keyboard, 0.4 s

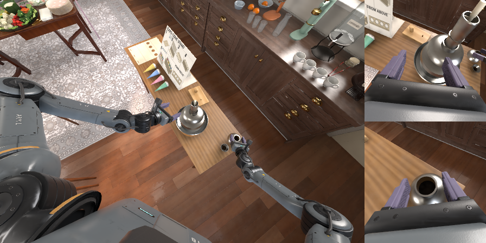R 388 866 212, 18 58 80, 98 0 -22, 69. L -53 622 310, 57 58 59, 72 0 -69, 78. Head 25 69. Camera 1697, 0 93 36, 100 0 0

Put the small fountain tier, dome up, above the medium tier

R> s1 L> a36 w9 z15
